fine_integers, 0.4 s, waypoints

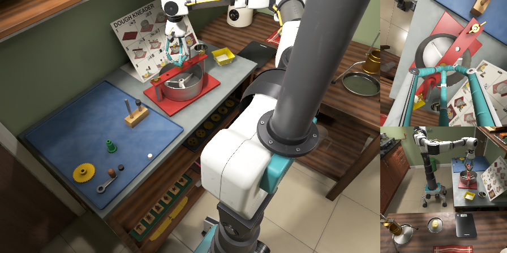R 563 -392 992, 0 0 -100, 100 -5 0, 0, tips 0 -5 200, 5 3 199, -5 3 199. Base. Camera -73 263 1677, 43 -47 -78, -77 -63 -5
56341,-39247,99243,-22797,-21613,-58,0,0,-464,19980,481,288,19938,-533,323,19944,0,0,0

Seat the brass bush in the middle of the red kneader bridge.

56304,-39322,97118,-22767,-21577,22,3099,0,1785,18966,-2202,-1308,18537,2124,-1173,18608,-9,-10,1
